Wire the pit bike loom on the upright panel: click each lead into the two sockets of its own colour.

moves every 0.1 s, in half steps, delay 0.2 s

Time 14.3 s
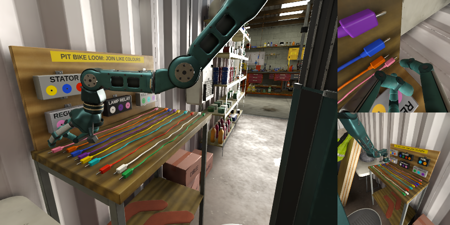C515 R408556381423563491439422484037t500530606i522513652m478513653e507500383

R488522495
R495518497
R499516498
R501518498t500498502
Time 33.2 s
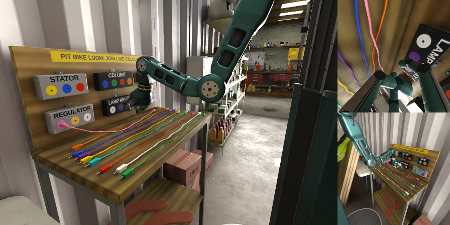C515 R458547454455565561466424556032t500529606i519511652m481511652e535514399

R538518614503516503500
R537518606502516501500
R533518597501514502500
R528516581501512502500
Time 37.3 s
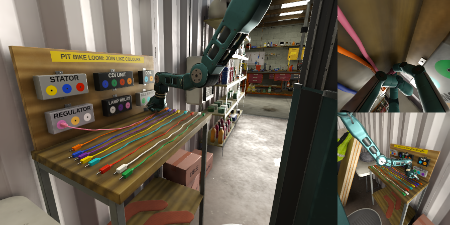C515 R475561501469562572484422560020t500529606i505503647m483510653e532506420

R509486495
R519466486
R531448472499494498500
R540442451499488496500
R534446423501476496500
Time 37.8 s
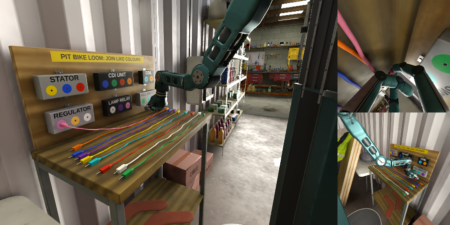C515 R477557499469563571483422561020t500529605i505503647m482510653e535509417

R521454400501464496500
R505464388501456496500
R487472387501452496500
R468482391501450496500
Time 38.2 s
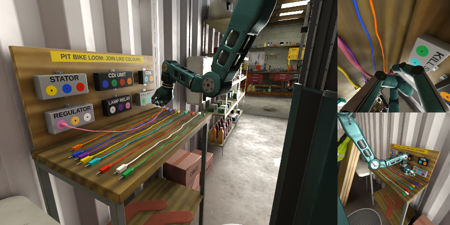C515 R483547482457564564469423556019t500529605i502501645m481511654e544515405

R451488398501450496500
R432494418501456496500
R420498442501466496500
R422500475501478498500
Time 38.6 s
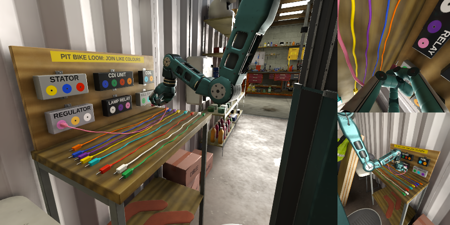C515 R475543460440565546449424541024t500529605i489494633m483510653e544517399

R433502499502488499500
R451502512
R469502513500498500500
R484500511
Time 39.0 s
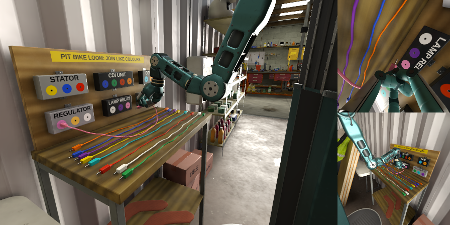C515 R459543455435566538443425533024t500529605i487493631m485509653e536514403

hold
hold
hold
R502504499498508501500
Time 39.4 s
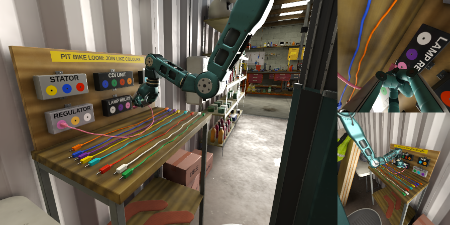C515 R456543457435566538443425533024t500529604i487493631m485509653e534513404

R504510501496516501500
R508516500494522502500
R510522499493530504500
R511526501492536507500
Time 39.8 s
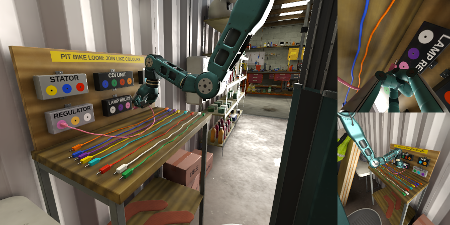C515 R457545457438566542447425540024t500529605i487493630m485509653e535513403

R511530501492540507500
R509534502492538507500
R507538502493534506500
R503540503497524505500
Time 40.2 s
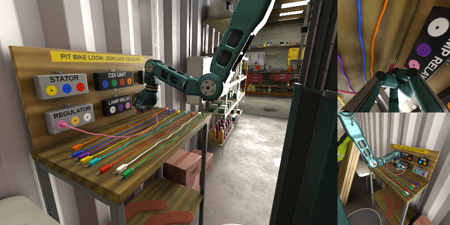C515 R459551458448567554463426556024t500529604i487493630m486508653e536514401

R501538502499512502500
R499532502
R499522502
R498510501500500500500
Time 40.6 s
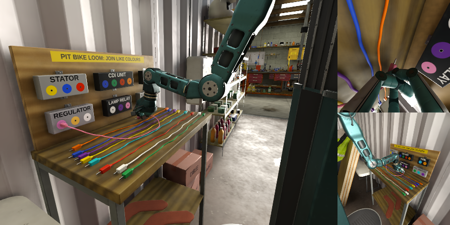C515 R460559459454567559472426562024t500529604i487492630m486508653e537515400

hold
hold
hold
Rt500500502
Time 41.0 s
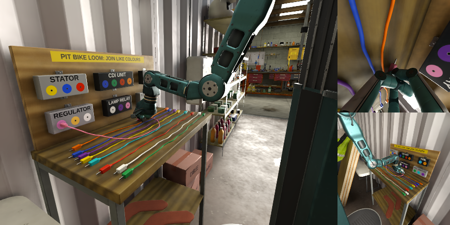C515 R460561459454567559472426562023t500529605i487492630m487508652e537515400

Rt500500501i506503509m493504500
Ri516509515m489506500
Rm491505498
Ri517510513m492505497
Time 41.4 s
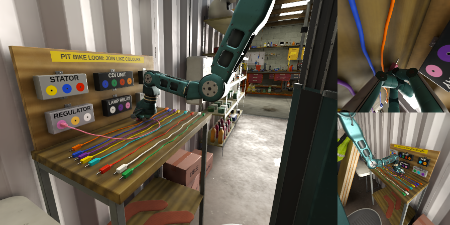C515 R460561459454566559472426562024t500530604i491495636m481511652e537515400

Rt500500501i519511511m499500500
Ri518510508m503498501
Rt500500502i512507505m505497502
Rt500500501i505503501
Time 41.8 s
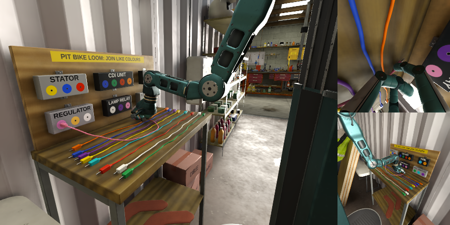C515 R460561459454567559472426562031t500530605i513508652m477513651e537515400

hold
hold
hold
R501500502500494500500
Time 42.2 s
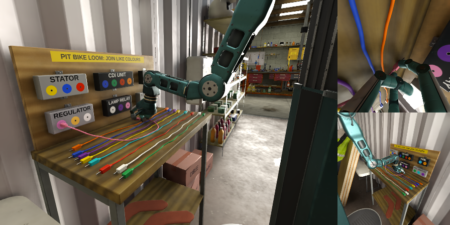C515 R460561459454567559472426562032t500530606i518511653m481511652e537515400

R501502504501486498500
R504502505503478497500
R502502506503470497500
R502502508503464495500
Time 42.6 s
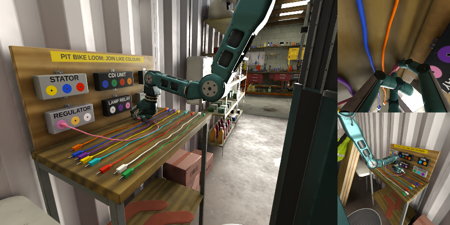C515 R460561459449566555466426558032t500530607i518511653m481511652e537515401

R503502510505462494500
R503502510505460496500
R502502508505460496500
R500502508505462496500
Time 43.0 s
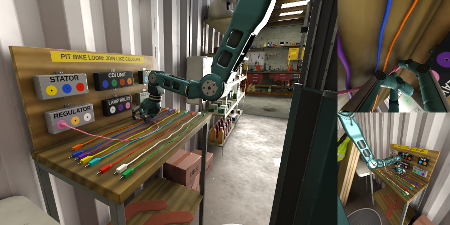C515 R460561461438567541449426544032t500530606i518511653m481511652e538514403

R500502508505466496500
R500502508506472498500
R502500506504476499500
R501500504504482499500
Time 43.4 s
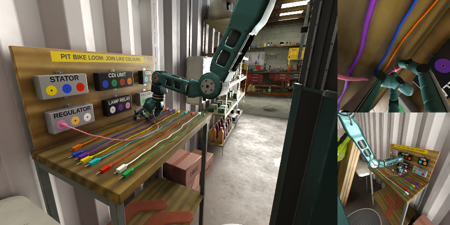C515 R460562462431567528439426527032t500530607i518511653m481511652e538513406

R501500502502488499500
hold
hold
hold
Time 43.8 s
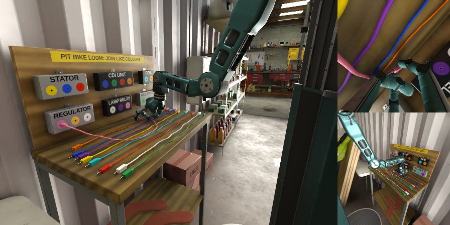C515 R460562462429567522436426520032t500530606i518511653m481511652e538513407

R499502502
R500502506502500499500
hold
hold
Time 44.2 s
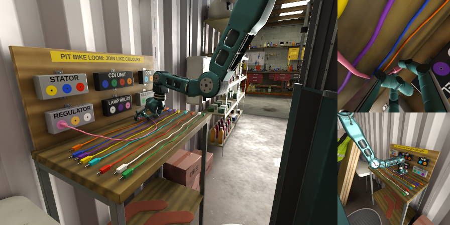C515 R460562463429567522436426520032t500530606i519511653m481511652e537513408

Ri500500499
hold
hold
hold
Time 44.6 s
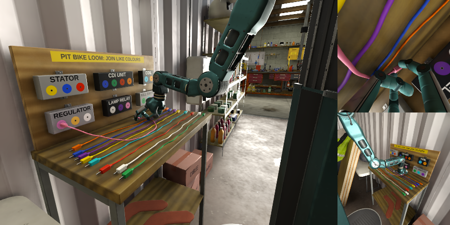C515 R460562463429567522436426520032t500530606i518511652m481511652e537513408

Ri499499500m502499500
Ri485492495m515491495
hold
Ri485491494m515491493
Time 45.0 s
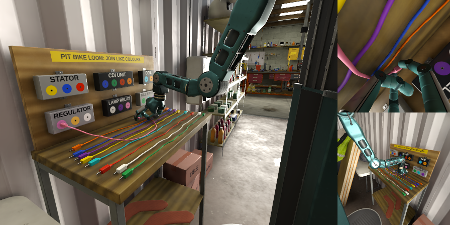C515 R460562463429567523436426520028t500530606i516509651m484509652e537513408

Ri484491492m516491491
Ri484491491m517490490
hold
Ri484491491m515491491
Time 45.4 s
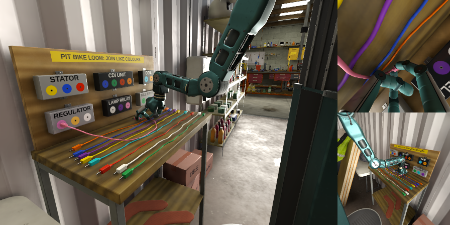C515 R460561463429567523436425520021t500530607i512507651m489506650e537513408

Rt500500499
hold
hold
R501486498
R505470496500502500500
